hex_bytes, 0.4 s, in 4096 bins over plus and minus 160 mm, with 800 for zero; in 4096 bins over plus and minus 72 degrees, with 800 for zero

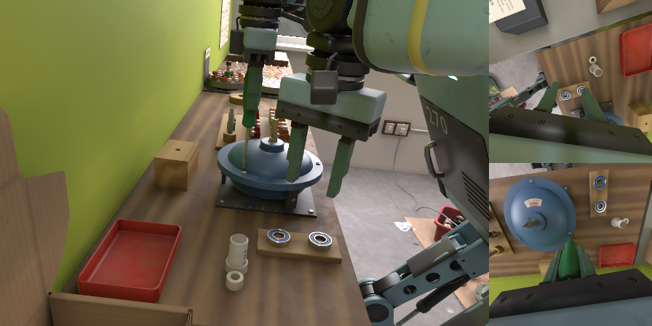R 28 168 633, 0 100 -1, 6 -1 -100, 27. L 106 204 416, -1 100 1, -84 -1 55, 45. Base. Camera 387, 4 42 91, 100 -9 0

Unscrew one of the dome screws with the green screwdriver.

81E81A7377FF7F6D24FFF800800800800800800980800800800
